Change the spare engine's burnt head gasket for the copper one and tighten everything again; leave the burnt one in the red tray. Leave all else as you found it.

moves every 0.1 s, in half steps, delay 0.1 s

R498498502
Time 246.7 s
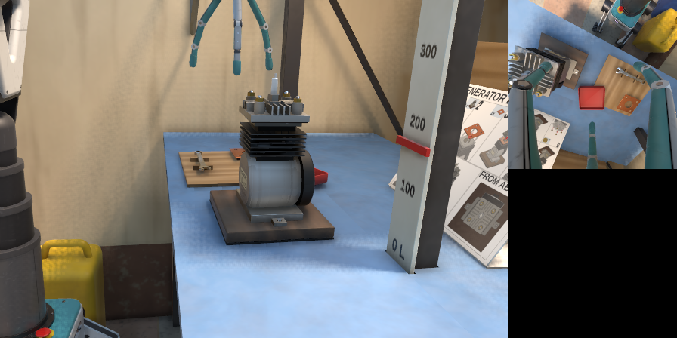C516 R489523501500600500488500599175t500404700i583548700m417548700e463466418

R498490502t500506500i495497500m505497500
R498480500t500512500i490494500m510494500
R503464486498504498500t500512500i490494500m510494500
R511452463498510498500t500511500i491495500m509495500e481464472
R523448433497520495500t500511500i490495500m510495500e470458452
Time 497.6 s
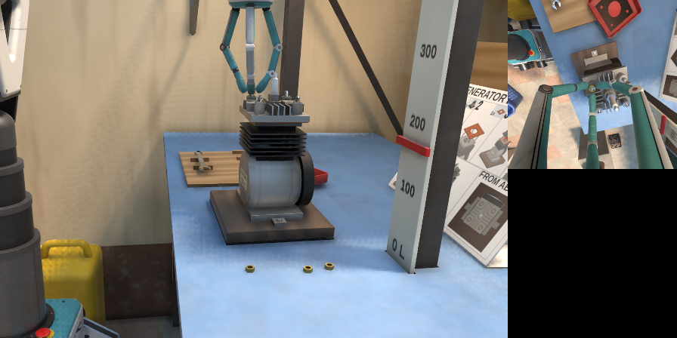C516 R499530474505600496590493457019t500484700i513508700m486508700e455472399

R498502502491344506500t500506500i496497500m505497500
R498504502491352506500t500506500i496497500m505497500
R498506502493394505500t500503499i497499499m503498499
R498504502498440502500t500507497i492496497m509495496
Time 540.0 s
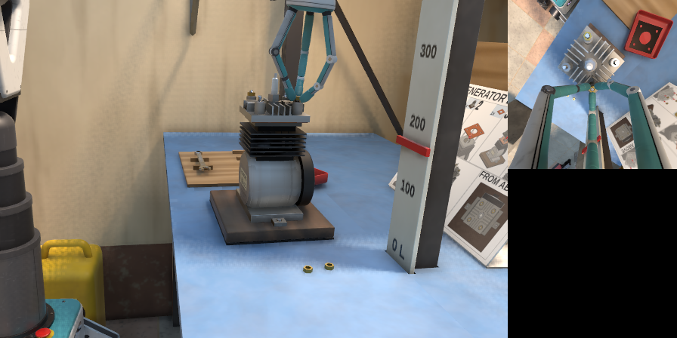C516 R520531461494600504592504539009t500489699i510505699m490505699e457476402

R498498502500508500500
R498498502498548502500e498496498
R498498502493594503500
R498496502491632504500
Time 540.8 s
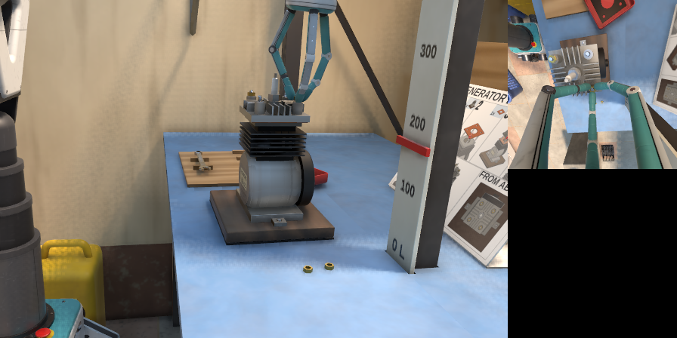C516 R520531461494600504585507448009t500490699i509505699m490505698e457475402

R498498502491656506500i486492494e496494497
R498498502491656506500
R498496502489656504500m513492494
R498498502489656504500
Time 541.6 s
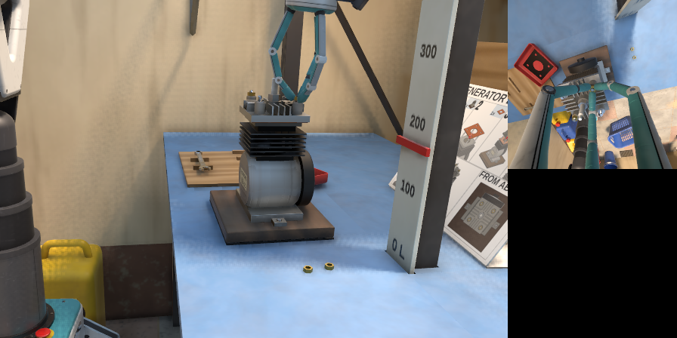C516 R520531461494600504434499425008t500490699i509505699m491505699e456474402

R496498501489654504500e500494500
R496498501489656504500
R496498501489656506500
R498496502491656506500
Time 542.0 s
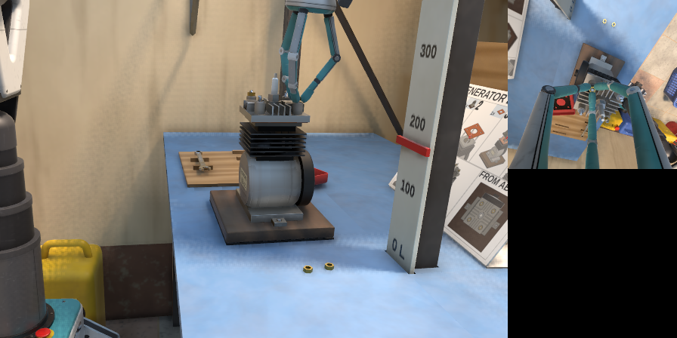C516 R520531461494600503400494502008t500490699i509505699m491505699e456473402

R498498502491656506500
R497498504491656504500
R495498503491656504500e500492500
R495498503491656504500
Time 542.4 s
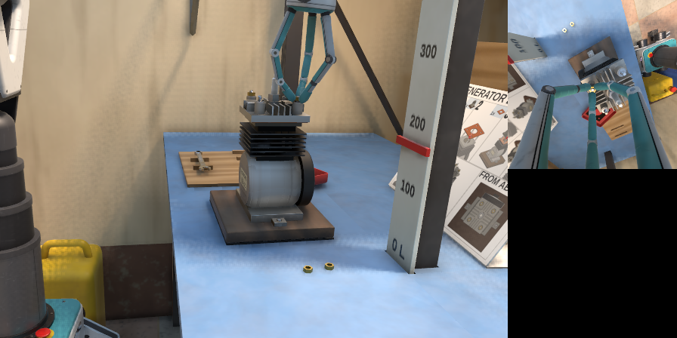C516 R520531461494600503437494578008t500490698i509505699m491505698e456473402

R497496504493648505500t500508497i490494496m510493496
R497498504495606505500t500503499i497498499m503498499
R498496502497560504500t500499500i501500500m500501500
Rt500499500i501501500m499501500
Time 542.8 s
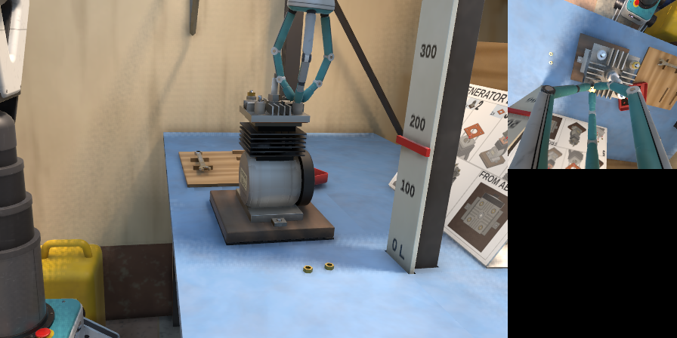C516 R520531461494600504506496600009t500489699i510505699m490506699e456471401

Rt500498500i501502500m498501500
Ri501502500
R497498504
Ri502501500
R497496504500492498500
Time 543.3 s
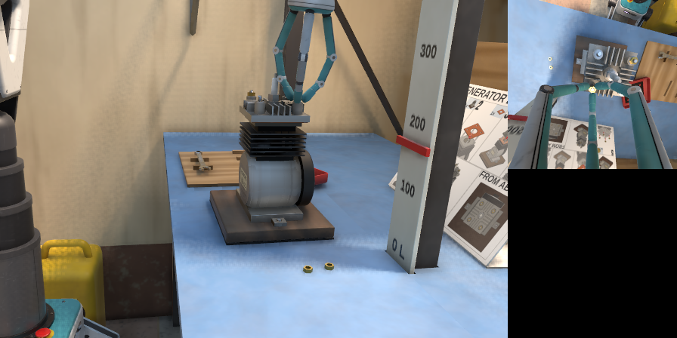C516 R520531461494600504513497599013t500487699i511506699m488507699e456471402

R497494504503452496500i502502500
R496490501505404495500
R496490501507368495500i504501500
R496492501507352493500
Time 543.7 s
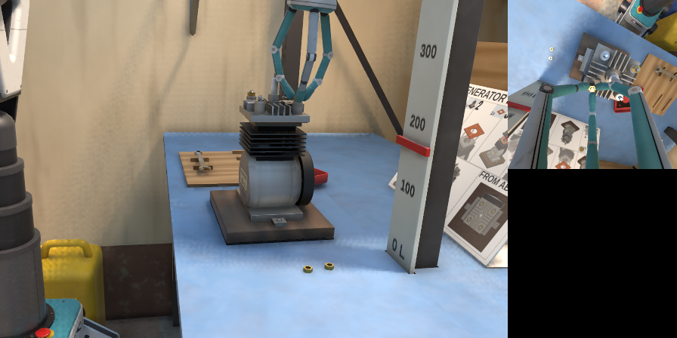C516 R520531461494600504482495598014t500487699i511508699m488507699e456472402

R498496502509348494500i500499500
R498498502509346494500
R498498502509344494500e498502498
R498496502509344494500t500499500
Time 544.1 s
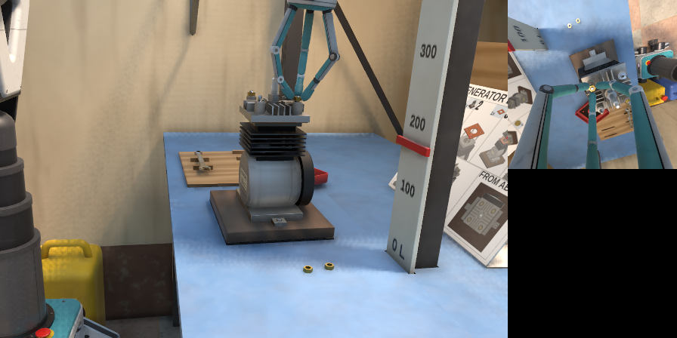C516 R520530461494600504409493541015t500487699i513507699m488507699e456473402

R498496502509344494500t500498500i501501500m499500500
R498496502509344494500
R498498502509346494500t500499501m499501501
R498498502509346494500t500499501m499501501
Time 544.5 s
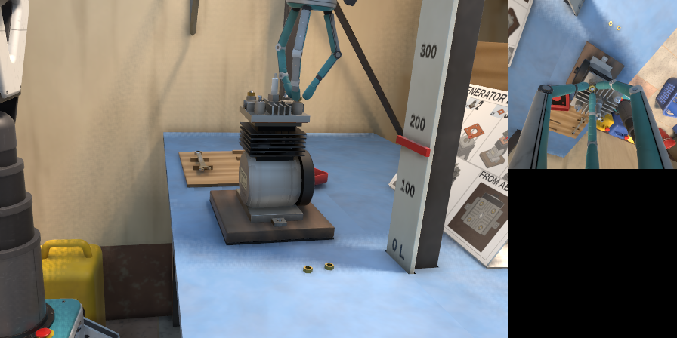C516 R520530461494600504406495466017t500485699i513508699m487507699e456473402

R495498503509344494500
R497496504509344494500
R498498502509344494500
R498498502509344494500
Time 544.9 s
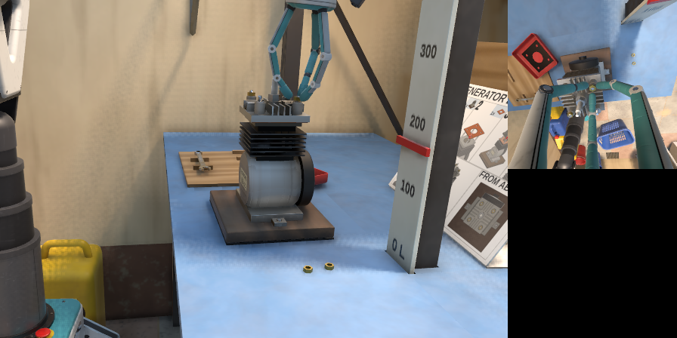C516 R520530461494600504465501406018t500484700i513508699m487508700e457474402

R498498502509344494500e498504498
R496496501509346494500
R498496502509346494500
R498498502509346494500
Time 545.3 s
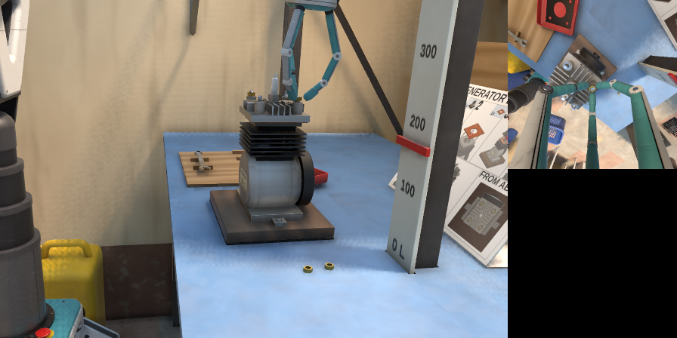C516 R520530461494600504549506413018t500484700i513508699m487508700e457474402

R498498502509344496500
R498498502509344496500t500503500i499499501m503498500
R498500502509344494500t500505500i497498501m505497500
R497504504509352494500t500505500e498504498
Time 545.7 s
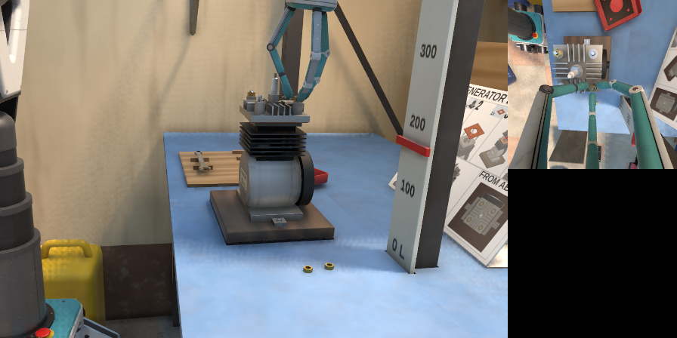C516 R520530461494600504598507482016t500486700i513508700m488507700e457475402

R496506501507394495500t500501499i499499499m502499499
R497504504502440498500t500505498i494496497m508496497
Rt500510496i488493495m513493494
Rt500512496i485492494m516491493
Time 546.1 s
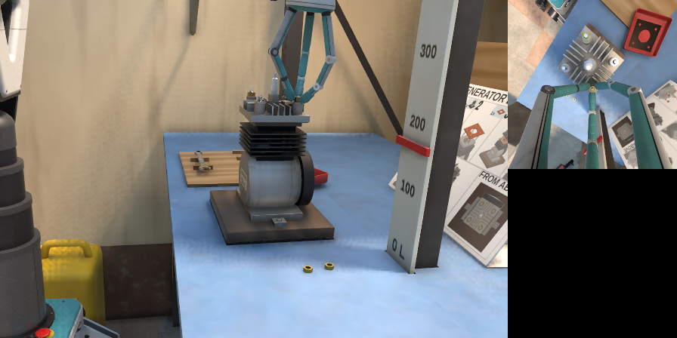C516 R520531461494600504593504537010t500489699i510506699m490505699e457476402

Rt500510496i488494495m514492494
Rt500507498i492496497m510494496
R498498502498526500500
R498498502496572501500
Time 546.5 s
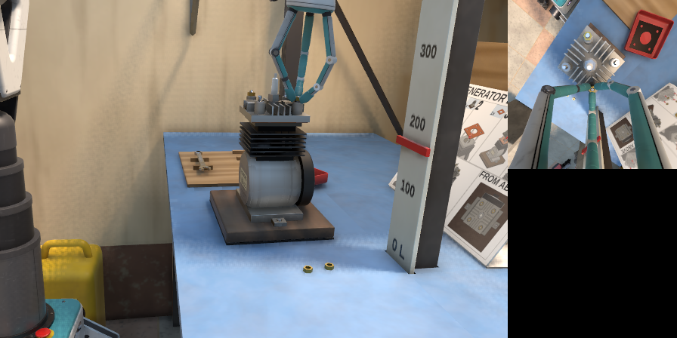C516 R520531461494600503592505538009t500489699i510505699m490505699e457476402

R498498502493616503500
R498498502493642505500
R498498502491650504500t500508497i491495497m511494496
R497498504491654506500t500509497i489494496m513493495
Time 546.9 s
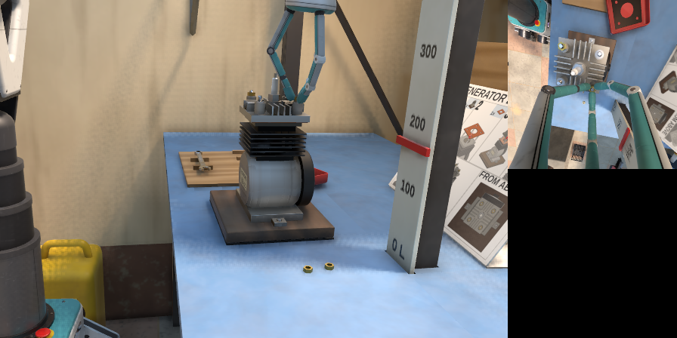C516 R520531461494600504597507478009t500489699i510505699m490505699e457476402

R497498504491654506500t500511496i488494495m514492494
R497498504491656504500i487493495m515492494e498494498
R498498502491656504500m515491494
R498498502491656504500
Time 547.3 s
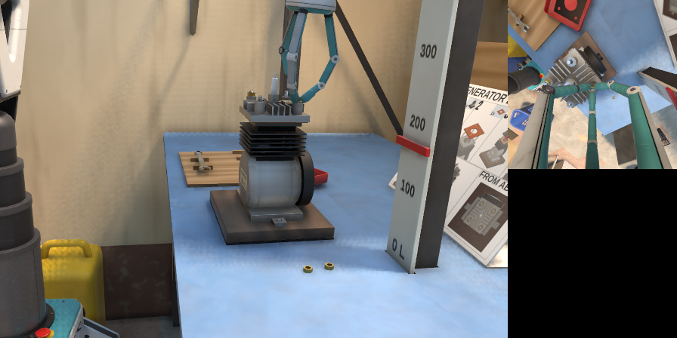C516 R520531461494600504546506412008t500490698i509505698m491505699e457475402

R498498502491656506500
R498498502491656506500
R498498502491656506500
R498498502489654506500
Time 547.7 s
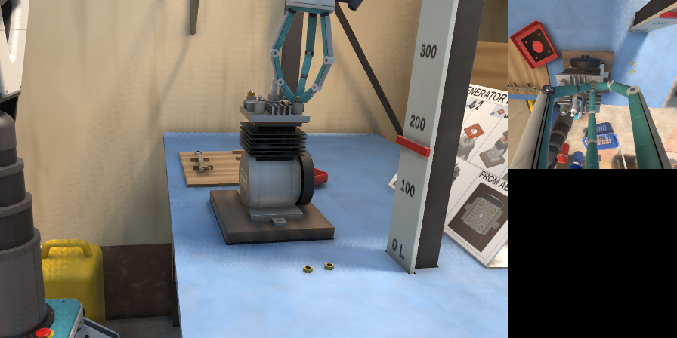C516 R520531461494600504462501408008t500490698i509505698m491505699e457475402

R498498502489654506500e498494500
R496498501489656506500
R496498501491656504500
R496498501491656504500
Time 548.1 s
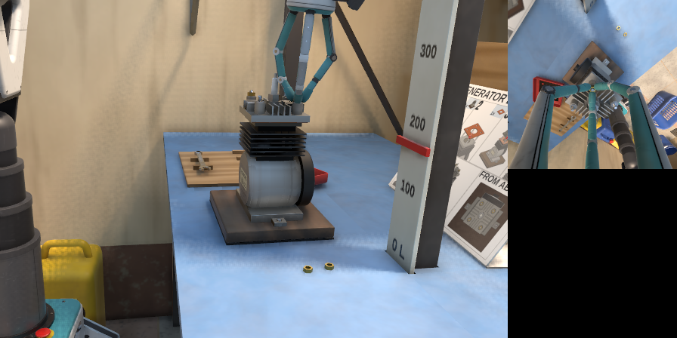C516 R520531461494600504405495470008t500490698i509505698m491505699e457474402

R496498501491656504500
R498498502491656506500
R498498502491656506500
R498498502491654506500e500490502
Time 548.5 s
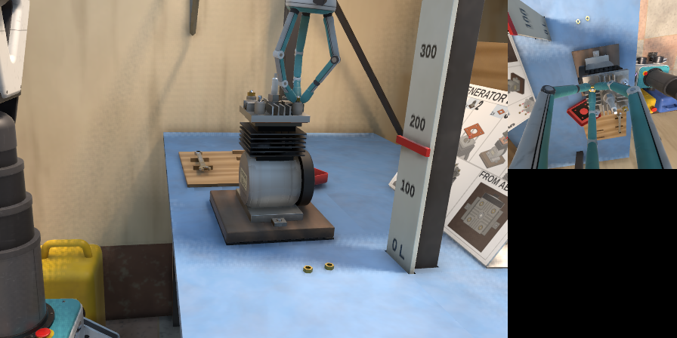C516 R520532461494600504416493554008t500490698i510505699m491505699e456473401

R495498503491654506500
R495498503491656506500
R495498503491630504500t500505498i493497497m508496497
R497498504495584503500t500501500i501500500m500501500
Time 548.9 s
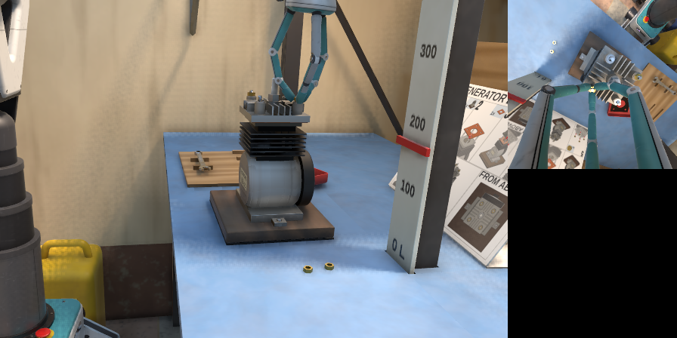C516 R520532461494600504486495599008t500490698i509505699m491505699e456472402

Rt500499500i501500500m499501500
R497498504t500498500i501502500m499500500
Rt500498500i502502500m498500500
hold
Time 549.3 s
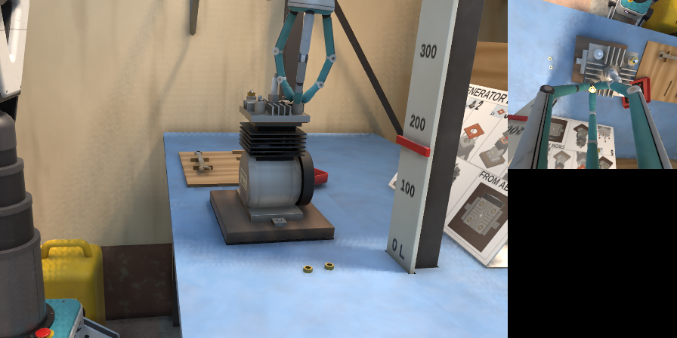C516 R520532461494600504512497599012t500487699i511505699m489507699e456471402

Ri502502500
Ri502503500
R495494503500474498500
R495490503503428496500i503503500
R495488503505384495500i504503500
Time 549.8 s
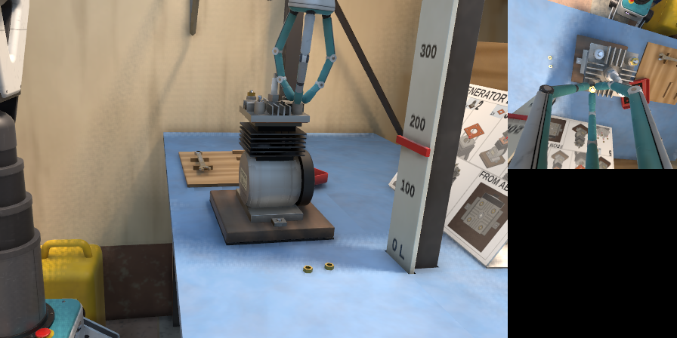C516 R520532461493600504506496600013t500487699i510507699m488507699e456471402

R496490501507358493500
R498494502510348492500i502500501
R500496500509346494500i499498500
R498498502509344494500i498498500
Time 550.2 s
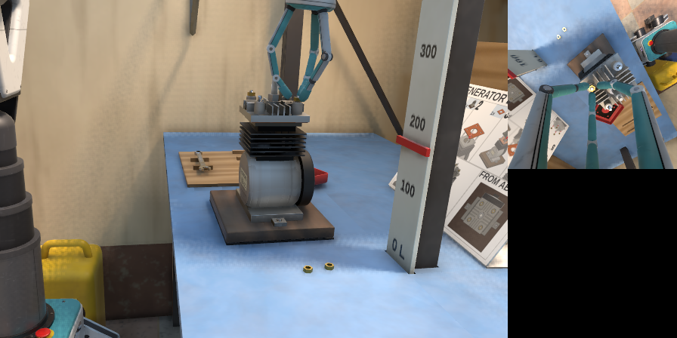C516 R520530461494600504435493576016t500486699i514508699m488507699e456472402

R498496502509344494500m499501500
R496498501509344494500t500499500i500500501
R498496502509344494500t500498501m499501500e498502498
R498498502509346494500
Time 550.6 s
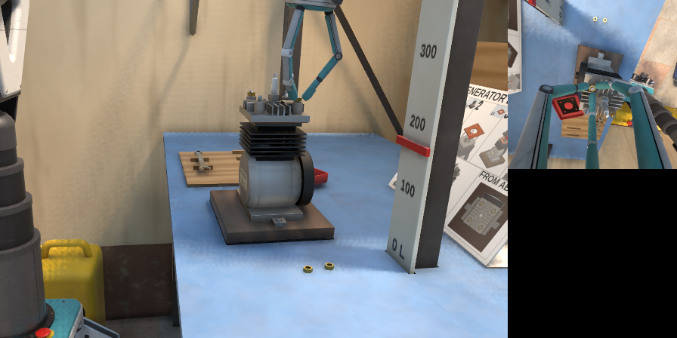C516 R520530461494600504400494499016t500486699i513507699m487507699e456473402

R498496502509346494500i501501500
R498496502509346494500
R496498501509344494500m498503501
R498498502509344494500
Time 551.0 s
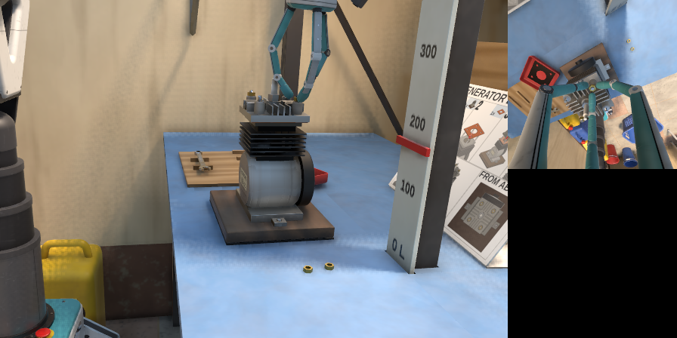C516 R520530461494600504436499423018t500484700i514508700m487507699e456474402

R498498502509344494500
R497498504509344494500
R497496504509344494500
R498498502509344494500e500500500
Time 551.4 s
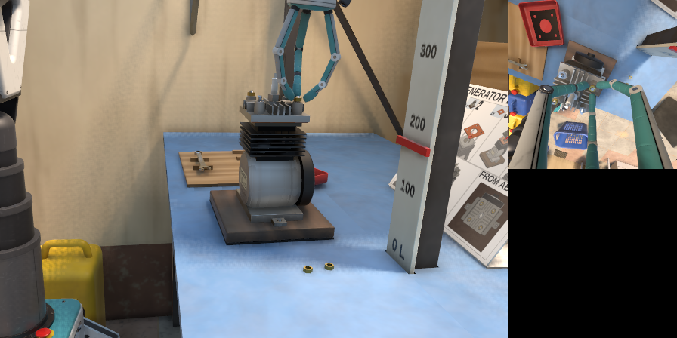C516 R520530461494600504518505402019t500484700i514508700m486508700e457475402

R498498502509344494500
R498498502509346494500
R496498501509346496500
R498500502507344495500t500506500i495497500m505497500
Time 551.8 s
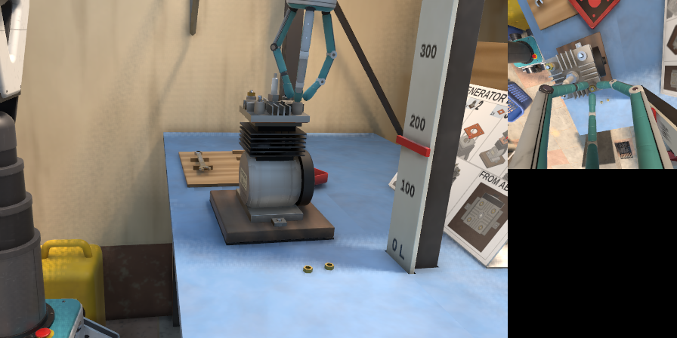C516 R520530461494600504587507451019t500484700i514508700m486508700e457475402

R498504502509344494500
R497504504507370495500m505497500
R498502502505418497500t500503498i497498498m505498498
R498502502502460498500t500508496i491495496m511495495
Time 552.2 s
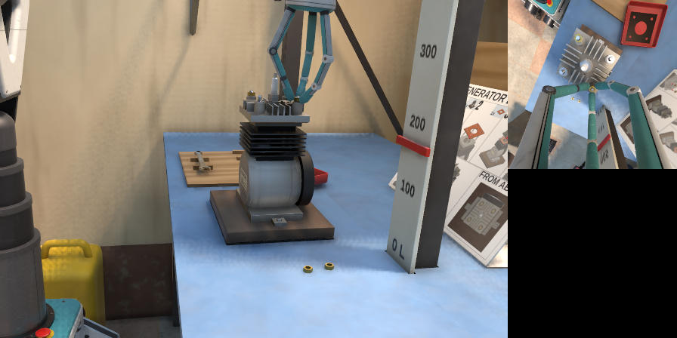C516 R520531461494600504596505529012t500488700i511506700m489506700e457476402

Rt500512495i486492494m515493493
Ri486492494m515492494
Rm514492494
R497498504498508500500i486492494
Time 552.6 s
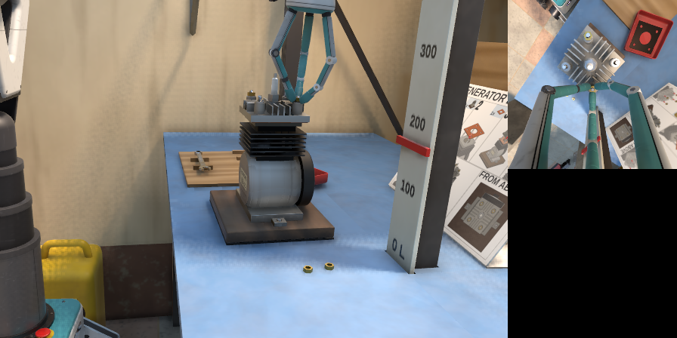C516 R520531461494600504592504539009t500490699i510505699m491505699e457476402

R497498504496548501500
R497498504493596503500
R497498504493632505500
R498498502491648504500e500494500
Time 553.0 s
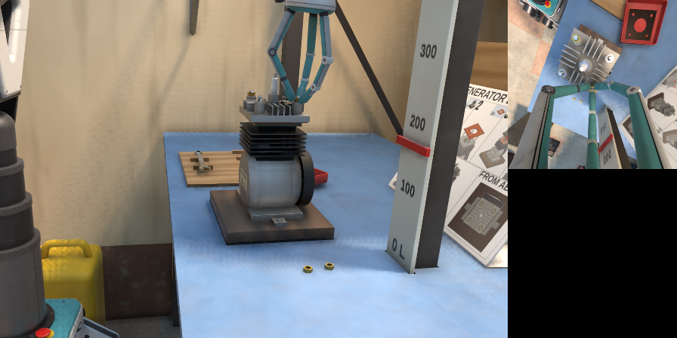C516 R520531461494600503599506509008t500490699i509505699m491505699e457476402

R498498502491652504500
R498498502491654506500
R498498502491656504500
R498498502491656504500
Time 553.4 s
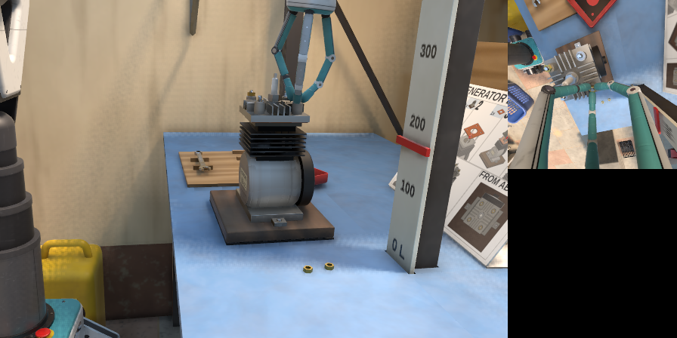C516 R520532461494600504572507431008t500490699i509505698m491505699e457475402

R498498502491656504500
R498498502491656506500
R498498502491656506500e496494497
R498498502491656506500
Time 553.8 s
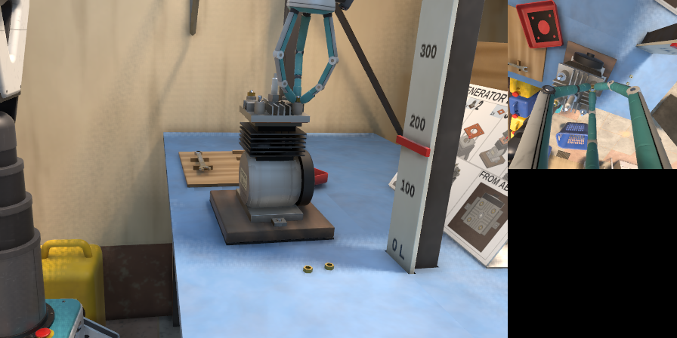C516 R520532461494600504494503400008t500490699i509505698m491505699e457475402

R498498502491656504500
R496498501491654504500
R496498501491654506500
R498498502491656506500
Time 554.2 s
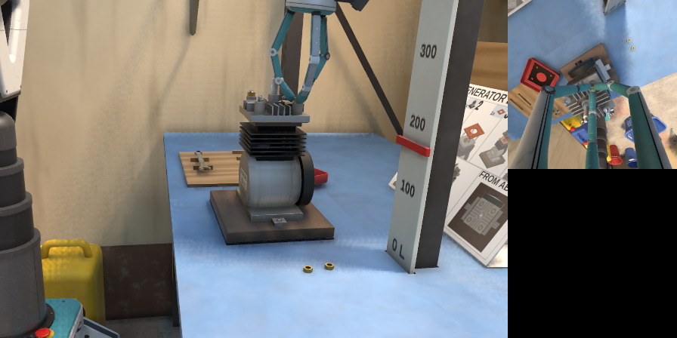C516 R520532461494600504420498440008t500490699i509505698m491505699e456474402

R497498504491656506500
R497498504489656506500
R495498503489656506500
R497498504491656506500e498490500
